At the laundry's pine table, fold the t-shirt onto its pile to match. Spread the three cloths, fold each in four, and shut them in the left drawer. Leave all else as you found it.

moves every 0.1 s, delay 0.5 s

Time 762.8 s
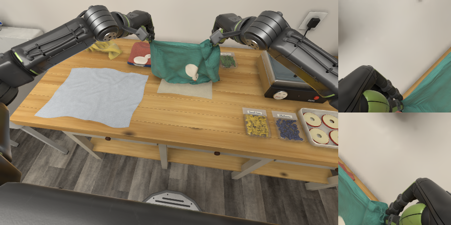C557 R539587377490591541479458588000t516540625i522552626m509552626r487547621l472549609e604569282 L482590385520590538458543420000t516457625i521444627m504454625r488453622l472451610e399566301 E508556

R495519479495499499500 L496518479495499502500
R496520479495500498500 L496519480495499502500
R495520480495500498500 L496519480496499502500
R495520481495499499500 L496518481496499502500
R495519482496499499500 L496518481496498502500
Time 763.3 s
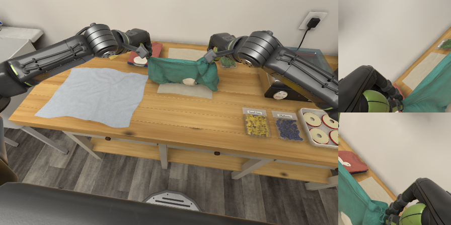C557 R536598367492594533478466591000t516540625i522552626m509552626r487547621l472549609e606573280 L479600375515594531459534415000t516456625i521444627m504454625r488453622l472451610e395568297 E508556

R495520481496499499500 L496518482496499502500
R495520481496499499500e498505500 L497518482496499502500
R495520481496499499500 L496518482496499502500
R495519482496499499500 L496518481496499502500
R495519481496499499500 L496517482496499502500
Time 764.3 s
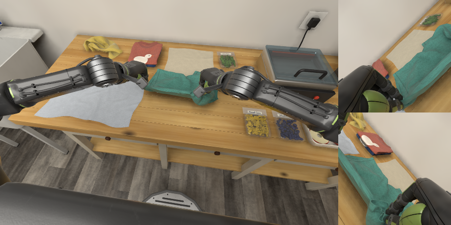C557 R531619347495598517474482595000t516540625i522552626m509553626r487547621l472549609e607581275 L474619356507598517461518410000t516456625i521444627m504454625r488453622l472451610e390573291 E508556

R495520481496500499500 L496517481496498501500
R495519480496499499500 L496517482496498501500
R496518481496499499500 L496517482496499502500
R496517483496499499500 L497515483496500502500
R496515485497499499500 L497513485497500502500
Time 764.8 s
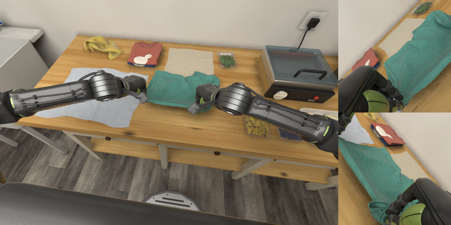C557 R529629337497600510472490595000t516540625i522552626m509553626r487547621l472549609e607586273 L472629346504599509462510408000t516456625i521444627m504454625r488453622l472451610e388576288 E508556

R497511489498499499500 L498509489498499501500
R499507492 L499506493
R500503496 L500503496499500500500
hold
hold
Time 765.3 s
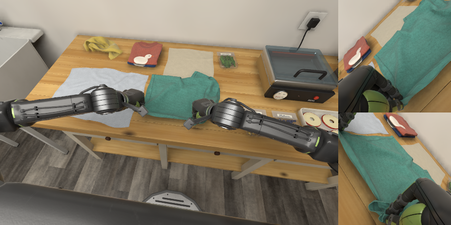C557 R526639327499600502471498596000t516540625i522552626m509553626r487547621l472549609e605591271 L470638337501600502464502407000t516456625i521444627m504454625r488453622l472451610e387579285 E508556

hold
Rt505540476i497477488m496488493r500502501l500502500
Rt502519491i499493496m496499497r499512501l498509501
Rt500491499i499513500m498514500r498524502l499520501
Rt500480500i499517500m500514499r500521500l501521500
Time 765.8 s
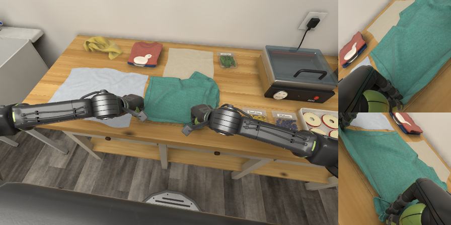C557 R526643324500600500470500595000t516540625i522552626m509553626r487547621l472549609e605592270 L469641334500600500465500406000t516456625i521444627m504454625r488453622l472451610e387579284 E508556

Rt500476501i499519499m500517500r501512499
Rt499486500i500510499m499509500r501505498l502507499
Rt500497500i500503499
Rt500501500i500499500
hold
hold
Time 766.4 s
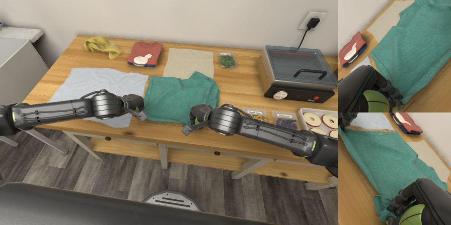C557 R526643324500600500470500595014t516534624i521563626m505563625r486568623l471567610e605592270 L469641334500600500465500406000t516456625i521444627m504454625r488453622l472451610e387579284 E508556

R500495498e499494506
R500489497
R501480496
R502474495
R504474495500497500500
R507477495499495500500
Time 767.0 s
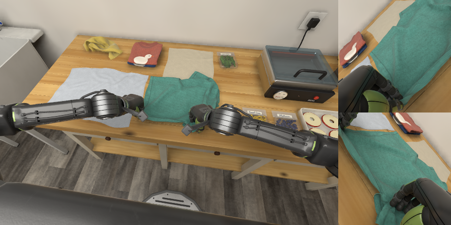C557 R526643324500600500470500595035t515522624i521572625m504572625r487573621l473574609e605592270 L469641334500600500465500406000t516456625i521444627m504454625r488453622l472451610e387579284 E508556

R513479495499492500500
R517481495500490500500
R522483494500490500500
R526484493500490500500
R532486492500490500500
